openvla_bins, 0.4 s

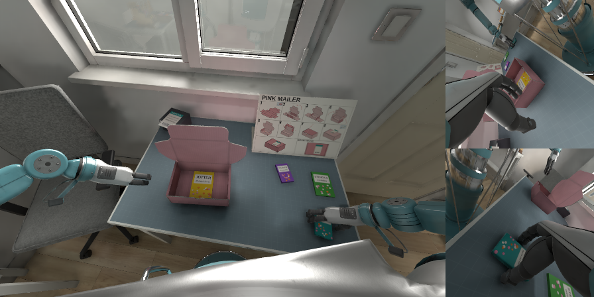R 368 274 593, 0 60 80, -95 -26 19, 80, tips 15 -1 125, 21 94 126, 4 94 125. L -299 109 552, 1 29 96, -100 -3 1, 62, tips 15 -8 125, 21 -86 125, 4 -85 125. Base. Camera 653, 0 -60 -80

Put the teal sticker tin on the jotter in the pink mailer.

128 128 128 128 128 128 182 128 130 128 128 126 128 128 126 127 128 128 128 128 128 128 165 128 128 128 128 128 128 128 128 128 128 128 128
